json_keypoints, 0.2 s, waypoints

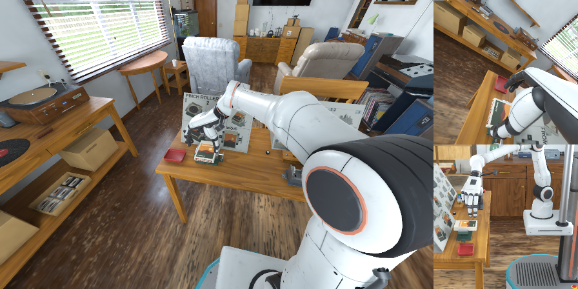R 507 344 173, 1 0 -100, 19 98 0, 113, tips 22 0 177, 34 134 178, 9 134 178, -14 57 94, -30 55 85. Camera 22 175 658, 71 15 -68, 21 -98 0
{"arm": {"points": [505.7, 344.4, 293.2, 494.1, 279.0, 173.3, 519.1, 409.2, 173.2], "thumb": [21.6, -0.3, 177.2], "index": [33.6, 133.5, 178.3], "middle": [8.7, 133.5, 177.9], "ring": [-14.0, 57.0, 93.7], "little": [-30.3, 55.2, 84.8]}}

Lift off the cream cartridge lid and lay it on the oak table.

{"arm": {"points": [527.4, 343.8, 277.1, 525.0, 277.1, 157.3, 531.6, 410.0, 157.0], "thumb": [21.7, -0.7, 177.1], "index": [33.6, 134.1, 178.6], "middle": [8.7, 133.7, 177.9], "ring": [-14.1, 57.0, 93.5], "little": [-29.5, 55.3, 84.7]}}
